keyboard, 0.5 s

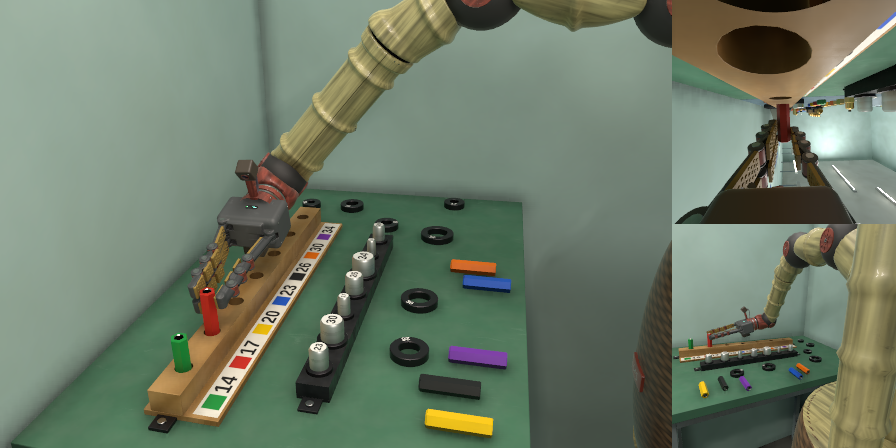R -167 382 674, -25 22 -94, 97 0 -26, 20. Camera 1268, -1 40 92, 100 3 0

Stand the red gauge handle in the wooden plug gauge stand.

> f17 x6
